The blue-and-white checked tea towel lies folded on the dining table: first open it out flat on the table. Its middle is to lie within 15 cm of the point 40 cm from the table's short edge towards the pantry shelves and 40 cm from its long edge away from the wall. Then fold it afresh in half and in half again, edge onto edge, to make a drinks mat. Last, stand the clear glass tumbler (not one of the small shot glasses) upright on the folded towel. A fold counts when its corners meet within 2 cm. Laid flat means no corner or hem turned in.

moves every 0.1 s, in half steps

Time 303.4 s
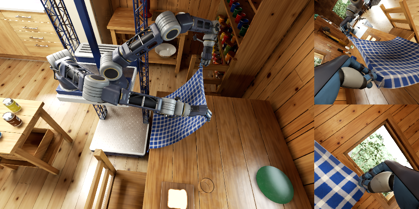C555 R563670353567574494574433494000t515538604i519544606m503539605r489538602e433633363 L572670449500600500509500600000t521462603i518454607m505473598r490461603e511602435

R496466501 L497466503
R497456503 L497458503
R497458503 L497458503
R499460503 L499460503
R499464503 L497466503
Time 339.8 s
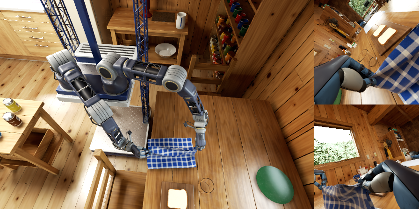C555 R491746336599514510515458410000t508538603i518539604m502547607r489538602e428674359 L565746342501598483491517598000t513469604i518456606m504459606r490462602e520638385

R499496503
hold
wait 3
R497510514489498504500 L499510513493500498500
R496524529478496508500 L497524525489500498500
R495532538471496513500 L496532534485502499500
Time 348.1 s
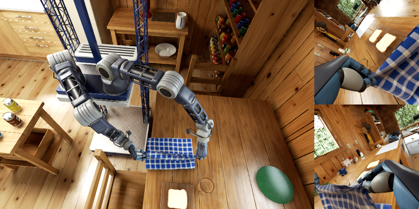C555 R487742328598517498499493400000t508538604i518539605m502548607r489538602e420661350 L563741326500600492502508600000t513469604i518456606m504459606r490462602e514637374

R498502522497500503500 L498516522496500500500
R500502528497498503500 L500520528494500500500
R499504526498498505500 L499520526494500500500
R498502524498500505500 L499520526496500500500
R498502522497500503500 L498518522496500500500
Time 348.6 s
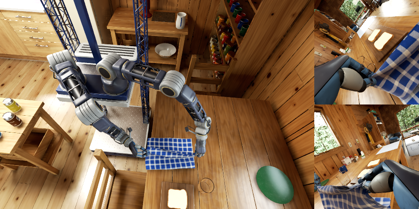C555 R487744334598521498500491400000t508538603i518539605m502548607r489538602e422661351 L563746332500599487502513599000t513469604i518456606m504459606r490462602e517641379

R499500515 L499510515
hold
hold
R498498501
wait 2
R498498507498500501500 L498498505
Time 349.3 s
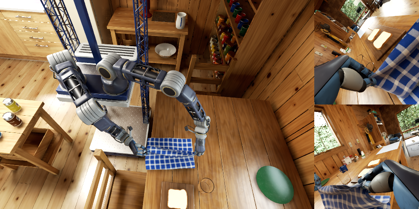C555 R487744336598522498500490401000t508538603i518539605m502548607r489538602e422662351 L563748334500599486502514599000t513469604i518456606m504459606r490462602e518642380

R499498515496500501500 L498500511
R499496520496500501500 L499502515498500501500
R497496520496498500500 L500504517497500499500
R497496514 L499502513497500499500
R498498507498500501500
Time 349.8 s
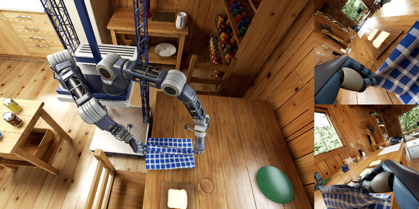C555 R487744340597522498501487401000t508538603i518539605m502548607r489538602e424662353 L563749337500599484502516599000t513469604i518456606m504459606r490462602e519643382

hold
hold
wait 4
R497480499502500499500 L497480499502500499500
R499462496 L498464494504500500500
R498454494504502499500 L497454493506500500500
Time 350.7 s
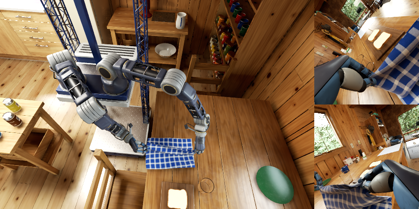C555 R487740339597522498501488401000t508538603i518539605m502548607r489538602e423658352 L563746336500599486502514599000t513469604i518456606m504459606r490462602e518639381

R499456496 L497456497
R498466507501500504500 L498466505500500500500
R499480520498498507500 L498484518496500501500
R499494526496498508500 L500496523494500500500
R499502526496498506500e515498511 L498504524491500499500
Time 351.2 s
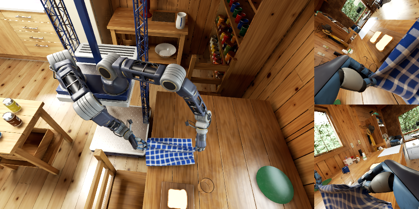C555 R487733342597526498501488401000t508538603i518539605m502548607r489538602e424650352 L563739338500599485502515599000t513469604i518456606m504459606r490462602e518633382

R497504516497500503500e512504508 L497504516
Re507504506
R499498503
hold
hold
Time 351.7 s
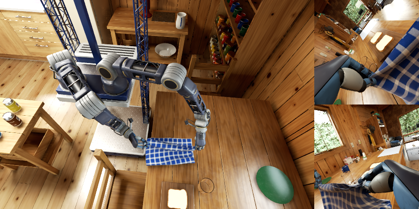C555 R487734343596527498502487401000t508538603i518539605m502548607r489538602e425651353 L563740340500599483502517599000t513469604i518456606m504459606r490462602e519634384

hold
hold
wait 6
R500492487501500497500 L498486484503500501500
R499484475503500497500 L499474464504500500500
R500480466505502496500 L499466451508500499500
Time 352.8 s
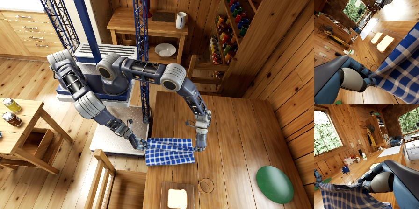C555 R488733341597526498501488401000t508538603i518539605m502548607r489538602e424649352 L563738336500599485502515599000t513469604i518456606m504459606r490462602e517633381

R499478464506502493500 L499464451508500499500
R499478462506502493500 L499464447508500499500
R499480462507500495500 L499466447508500499500
R500480460505500496500 L499468447508500499500
R500480460505502496500 L500470449508500499500
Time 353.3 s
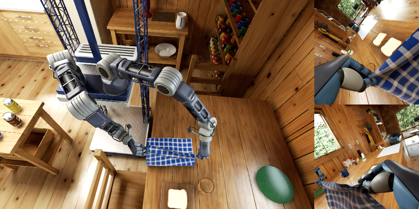C555 R488728330598521499500493400000t508538603i518539605m502548607r489538602e419645349 L563729322500600493502507600000t513469604i518456606m504459606r490462602e511629371

R499480458507502497500 L498474449508500499500
R501480457508502499500 L498476449506500500500
R500482461507502502500 L499480453506500500500
R499486468504502500500 L499484462506500500500
R498492484 L499490479
